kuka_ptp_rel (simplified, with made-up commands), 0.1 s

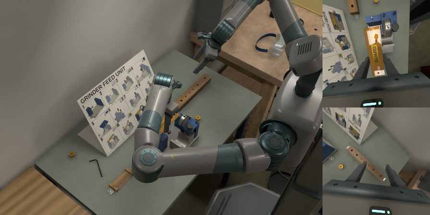R joints 119 47 -114 132 -100 71 61, 546 -206 188, 39 3 -92, 40 -91 14, 74. L joints 92 43 -83 118 -85 97 -24, 524 191 162, 0 1 -100, -99 17 0, 49. Torso joints 728. Camera 72 1131 1487, 28 -59 -76, -88 -48 4

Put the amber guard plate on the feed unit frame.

L: PTP_REL {A1 -0.64, A2 -1.04, A3 -0.31, A4 0.23, A5 -0.76, A6 -0.42, A7 1.17}
L: GRIP(38.9)
